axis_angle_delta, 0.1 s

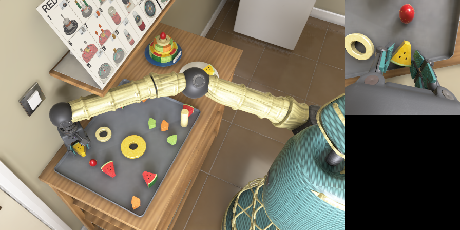R 964 74 897, 0 -1 -100, 71 71 -1, 51. Camera 481 570 2036, 11 -53 -84, -97 -22 1

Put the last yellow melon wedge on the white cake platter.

position: 0.0 0.1 0.5; gripper: 4.8
